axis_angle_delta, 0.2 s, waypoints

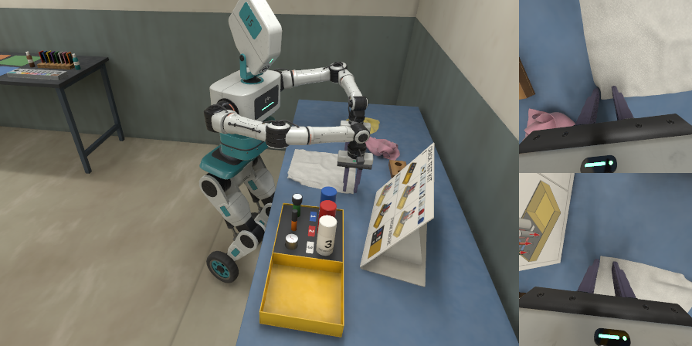R 588 -84 14, -1 3 -100, -94 -33 0, 31. L 503 157 13, 1 -4 -100, -94 -33 0, 31. Base. Camera 886 -1249 888, -44 70 -57, 85 53 -1

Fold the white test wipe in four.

right position: 0.0 0.1 -0.3; gripper: 2.1
left position: 0.1 0.1 -0.3; rotation: 0.26 -0.88 0.40 0.1; gripper: 2.1
base: 0.0 0.0 0.0
